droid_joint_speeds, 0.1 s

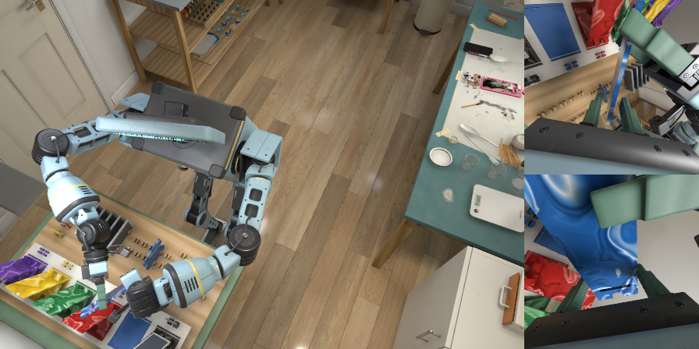R joints 149 20 -120 93 61 -31 -41, 671 -3 248, 74 43 -51, 22 56 80, 81. L joints 129 19 -85 56 129 -92 11, 591 57 254, -22 -55 -80, -46 -67 59, 30. Torso joints 396. Base. Camera 726 548 1417, -47 -21 -86, -38 92 -1

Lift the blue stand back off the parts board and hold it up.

[0.01, -0.03, -0.11, -0.36, 0.54, 0.21, -0.51, 0.36, 0.07, -0.03, 0.04, -0.22, 0.01, -0.18, -0.08, 0.72, 0.000, 0.000, 0.000, 0.00]
